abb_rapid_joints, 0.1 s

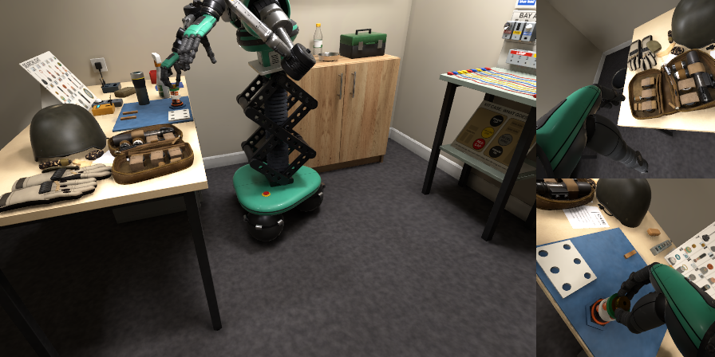R joints 97 38 -104 120 47 -60 71, 455 -7 869, 0 1 -100, 91 42 0, 18, tips 15 32 124, 23 63 125, 7 66 125, -10 43 56, -22 42 51. L joints -13 54 57 133 54 -105 33, 346 478 1032, 0 1 -100, -85 -53 -1, 96, tips 15 12 123, 21 -106 124, 4 -106 125, -12 -107 122, -28 -104 102. Torso joints 231. Base. Camera 388 1541 1207, -19 -84 -51, -97 25 -5
T_ROB_R: MoveAbsJ [96.8,38.5,-103.7,119.9,46.5,-60.4,70.6], vmax, fine, tool0;
T_ROB_R: g_MoveTo 18.0;
T_ROB_R: Set_thumb [15.3,31.9,123.6];
T_ROB_R: Set_index [23.5,63.5,125.2];
T_ROB_R: Set_middle [7.0,66.3,125.0];
T_ROB_R: Set_ring [-9.7,42.7,56.1];
T_ROB_R: Set_little [-21.8,41.7,51.2];
T_ROB_L: MoveAbsJ [-12.9,54.1,56.7,133.5,54.0,-105.2,33.4], vmax, fine, tool0;
T_ROB_L: g_MoveTo 96.0;
T_ROB_L: Set_thumb [15.1,12.0,123.1];
T_ROB_L: Set_index [21.1,-105.7,124.2];
T_ROB_L: Set_middle [4.0,-106.2,125.3];
T_ROB_L: Set_ring [-12.5,-106.9,121.5];
T_ROB_L: Set_little [-28.1,-104.4,102.2];
Set_torso [231.1];
Set_base [0.0,0.0,0.0];

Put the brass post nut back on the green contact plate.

T_ROB_R: MoveAbsJ [95.0,30.4,-101.6,117.9,43.9,-80.2,94.9], vmax, fine, tool0;
T_ROB_R: g_MoveTo 3.3;
T_ROB_R: Set_thumb [15.9,41.6,121.1];
T_ROB_R: Set_index [23.3,60.1,124.2];
T_ROB_R: Set_middle [6.5,59.0,122.3];
T_ROB_R: Set_ring [-9.8,42.4,56.2];
T_ROB_R: Set_little [-21.5,41.7,51.2];
T_ROB_L: MoveAbsJ [-12.7,54.3,56.9,133.4,54.2,-105.4,33.5], vmax, fine, tool0;
Set_torso [230.0];
Set_base [0.1,0.0,0.0];
